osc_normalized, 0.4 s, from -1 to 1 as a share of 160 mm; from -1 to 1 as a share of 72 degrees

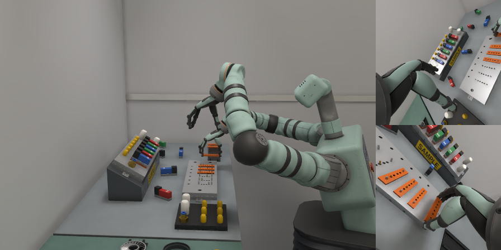R 597 -60 68, 0 0 -100, 94 33 0, 63, tips 13 2 105, 18 77 105, 3 78 106. L 504 248 266, 0 0 -100, -100 0 0, 81, tips 13 10 103, 18 -89 104, 3 -90 105. Base. Camera 52 1368 549, 41 -89 -22, -91 -42 0

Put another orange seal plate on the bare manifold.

[-0.144, 0.579, -0.008, 0.002, 0.003, 0.005, -0.20, 0.000, 0.000, 0.000, 0.000, 0.000, 0.000, 0.000, 0.000, 0.000, 0.000, 0.002, 0.000, 0.000, 0.000, 0.000, -1.00, 0.000, 0.000, 0.000, 0.000, 0.000, 0.000, 0.000, 0.000, 0.000, 0.000, 0.000, 0.000]
